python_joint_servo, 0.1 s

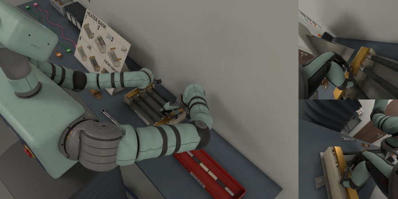R joints 59 39 -75 66 138 -77 -71, 452 -138 60, 0 0 -100, -43 90 0, 11, tips 15 23 91, 14 56 91, 6 37 62. L joints 41 3 -41 70 47 -140 160, 483 87 60, 0 0 -100, -41 -91 0, 10, tips 14 -23 90, 15 -56 92, 6 -36 62. Torso joints 391. Base. Camera -108 -540 1011, 46 44 -77, 68 -74 -1
right.servo_j([1.028, 0.688, -1.311, 1.157, 2.401, -1.338, -1.241])
right.gripper.move(0.011)
right.move_thumb(0.015, 0.023, 0.091)
right.move_index(0.014, 0.056, 0.091)
right.move_middle(0.006, 0.037, 0.062)
left.servo_j([0.712, 0.047, -0.710, 1.217, 0.821, -2.448, 2.798])
left.gripper.move(0.010)
left.move_thumb(0.014, -0.023, 0.090)
left.move_index(0.015, -0.056, 0.092)
left.move_middle(0.006, -0.036, 0.062)
torso.move(0.391)
base.move(0.000, 0.000, 0.000)

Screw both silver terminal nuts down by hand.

right.servo_j([1.028, 0.689, -1.311, 1.159, 2.400, -1.338, -1.240])
right.gripper.move(0.007)
right.move_thumb(0.015, 0.027, 0.091)
right.move_index(0.014, 0.052, 0.091)
left.servo_j([0.711, 0.047, -0.710, 1.217, 0.821, -2.449, 2.798])
left.gripper.move(0.007)
left.move_thumb(0.014, -0.027, 0.090)
left.move_index(0.015, -0.052, 0.092)
